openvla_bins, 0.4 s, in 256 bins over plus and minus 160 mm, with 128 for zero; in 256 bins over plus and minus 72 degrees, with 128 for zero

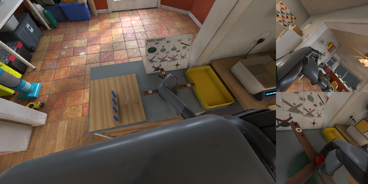R 263 -41 795, -1 47 88, 80 -53 29, 31, tips 17 19 124, 25 67 125, 6 66 124, -14 43 56. L -537 -178 101, -10 -88 47, 97 3 25, 96, tips 17 13 122, 29 -106 123, 6 -107 125, -18 -107 121. Base. Head -13 62. Camera 777, 0 -48 -88

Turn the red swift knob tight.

128 129 128 127 169 204 42 128 126 129 128 129 128 128 128 128 128 128 128 128 128 128 128 128 128 255 128 128 128 128 128 128 128 128 128 128 128 128 128 128 128 128 128
